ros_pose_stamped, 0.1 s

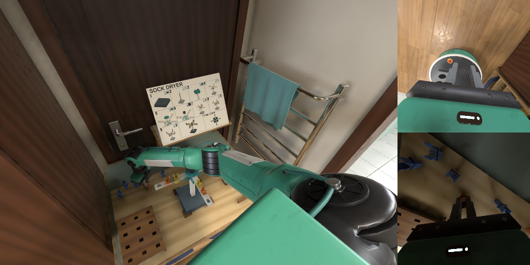R 679 -138 865, 0 1 -100, 51 -86 -1, 11. L 5 402 704, 0 0 -100, 100 3 0, 30. Base. Head -38 42. Camera 119 -51 1659, 59 -46 -66, -61 -79 0
right_pose: {position: {x: 0.6792, y: -0.1381, z: 0.8651}, orientation: {x: -0.964, y: -0.267, z: 0.000, w: 0.004}}
right_gripper: {position: 0.0114}
left_pose: {position: {x: 0.0047, y: 0.4019, z: 0.7039}, orientation: {x: 0.697, y: 0.717, z: -0.002, w: 0.000}}
left_gripper: {position: 0.0300}
base: {forward: 0.0000, left: 0.0000, turn_left: 0.000}
head: {pan: -0.656, tilt: 0.725}

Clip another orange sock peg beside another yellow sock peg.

right_pose: {position: {x: 0.6789, y: -0.1387, z: 0.8856}, orientation: {x: -0.964, y: -0.265, z: 0.000, w: 0.004}}
right_gripper: {position: 0.0074}
left_pose: {position: {x: 0.0048, y: 0.4019, z: 0.7039}, orientation: {x: 0.697, y: 0.717, z: -0.001, w: 0.000}}
base: {forward: 0.0002, left: -0.0001, turn_left: 0.000}
head: {pan: -0.655, tilt: 0.726}
